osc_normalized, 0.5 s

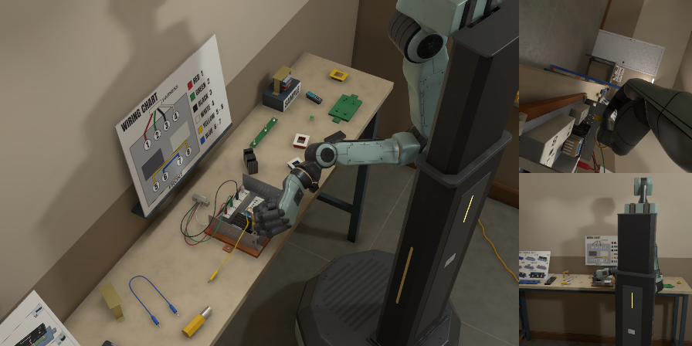R 180 447 78, 50 77 -39, -83 56 4, 0, tips 22 43 129, 25 65 131, 8 54 76, -14 52 67. Base. Camera -658 1197 1472, 50 -47 -73, -68 -74 0

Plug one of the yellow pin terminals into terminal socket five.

[-0.001, -0.001, -0.050, 0.000, 0.000, 0.000, 1.00, 0.000, 0.000, 0.000, 0.000, 0.000, 0.000, 0.000, 0.000, 0.000, 0.000, 0.000, 0.000, 0.000, 0.000, 0.000]
